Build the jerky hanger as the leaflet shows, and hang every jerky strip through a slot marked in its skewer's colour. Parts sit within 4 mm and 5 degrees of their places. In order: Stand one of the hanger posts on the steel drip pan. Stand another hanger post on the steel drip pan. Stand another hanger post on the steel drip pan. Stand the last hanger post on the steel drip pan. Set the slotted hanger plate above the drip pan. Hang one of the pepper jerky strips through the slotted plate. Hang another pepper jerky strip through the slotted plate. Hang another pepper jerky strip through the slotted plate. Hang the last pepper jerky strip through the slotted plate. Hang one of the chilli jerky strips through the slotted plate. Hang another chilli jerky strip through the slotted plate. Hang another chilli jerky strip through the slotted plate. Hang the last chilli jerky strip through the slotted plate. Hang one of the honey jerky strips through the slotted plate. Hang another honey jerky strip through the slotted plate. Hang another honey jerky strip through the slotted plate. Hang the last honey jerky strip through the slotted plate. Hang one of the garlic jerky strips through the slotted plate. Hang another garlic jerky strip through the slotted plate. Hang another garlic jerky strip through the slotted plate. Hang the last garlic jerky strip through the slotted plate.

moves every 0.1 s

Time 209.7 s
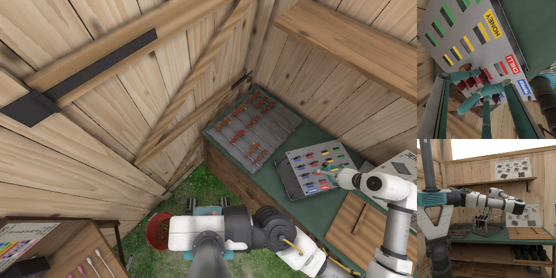C566 R634713301491593536426518435048t500476700i462478622m480512700e627677192

Rt500497500m498501500
Rt500498500m498501500
Rt500498500
Rt500499500
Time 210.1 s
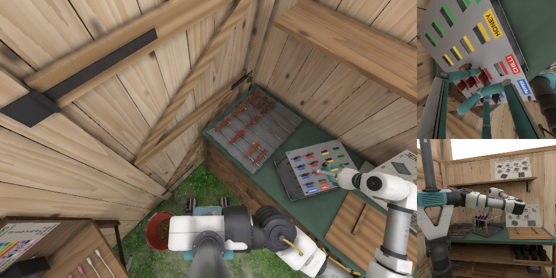C566 R634713301491593536426518435052t500473700i462478622m478513700e627677192

hold
hold
hold
hold
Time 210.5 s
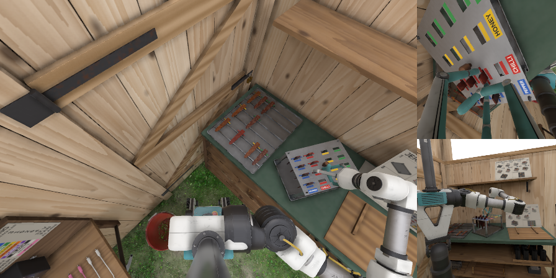C566 R634713301491593536426518435052t500473700i462478622m478513700e627677192

hold
hold
hold
R499496500
R498492501500501500500e502501504
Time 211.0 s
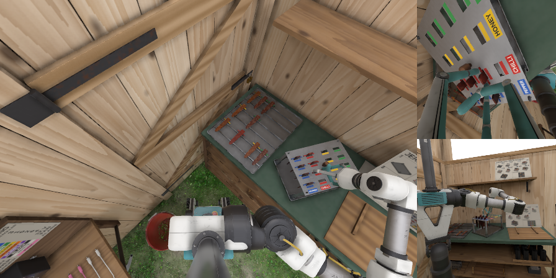C566 R634713301491593536426518435052t500473700i462478622m478513700e627677192

R496484503500502500500e505499507
R492478506499504500500e509495512
R485473513499506500500e513490516
R476472520499509500500e517486523
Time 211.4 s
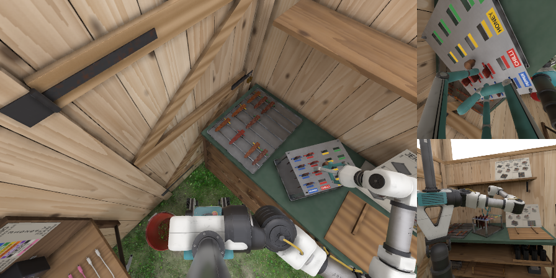C566 R633707303492593536424518438052t500473700i462478622m478513700e630676195

R466475529499512500500e522482534
R459481536498514500500e525479542
R453488541498515501500e526478550
R450492544498515501500e525474559
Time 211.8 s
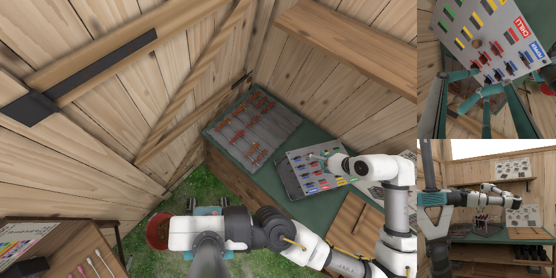C566 R621701313498594535415517450052t500473700i462478622m478513700e638669209

R449497545498515501500e523474564
R448499546498515501500
R448503545499515501500
R448506544499515501500
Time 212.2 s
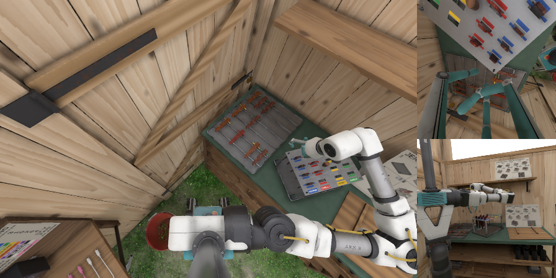C566 R604700328503595532408515465052t500473700i462478622m478513700e645659233

R448511542499516501500
R449515542499516501500
R450521540499515501500
R451525539499514501500
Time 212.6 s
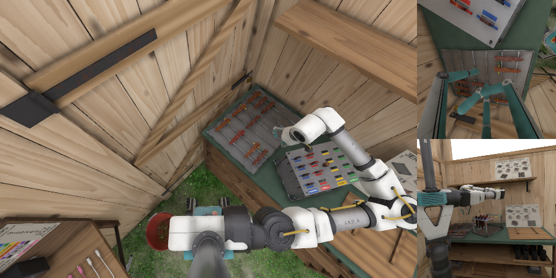C566 R588705342508595529403514482052t500473700i462478622m478513700e644651260

R452529536499514501500e480489570
R453531536499514501500e476490567
R454533535499514500500e472495566
R455534535499514501500e468501563
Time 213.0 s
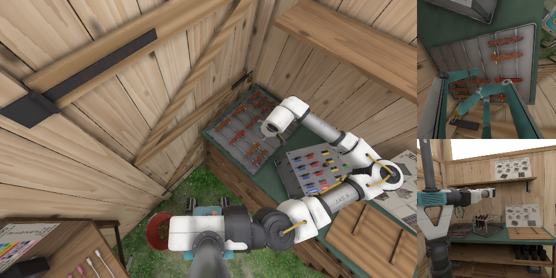C566 R573716354512596525401513498052t500473700i462478622m478513700e636647285

R456535535499514501500e466505559
R457536534499513501500
R461538532499513501500
R465539530499512501500
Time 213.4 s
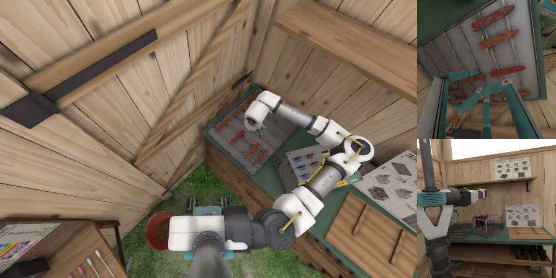C566 R559729365516596521402513513052t500473700i462478622m478513700e624649305

R474541526500511500500
R482540522500509500500
R491536515500508500500
R496530510500506501500
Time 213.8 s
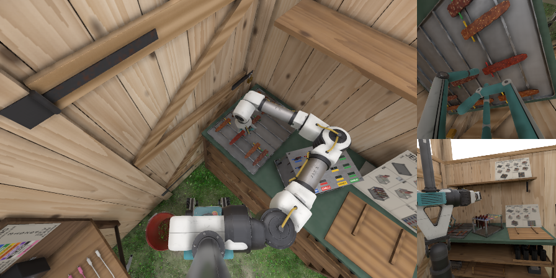C566 R553741372518597518404514524052t500473700i462478622m478513700e614655315

R499521506
R500512503
R500505501
hold
